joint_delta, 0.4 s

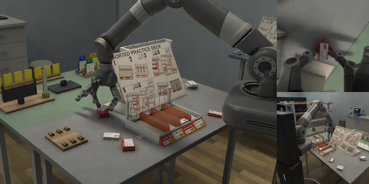R joints 1 52 -3 81 -10 53 -19, 709 -32 53, 2 0 -100, 100 -2 2, 41, tips 0 -34 176, 30 125 157, 0 31 178, -30 125 157. Torso joints 756. Base. Camera 20 1178 680, 37 -85 -37, -91 -41 3

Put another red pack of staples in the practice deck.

R500506501500503491503478t500507500i500500500m500494500r500499501 B500500500
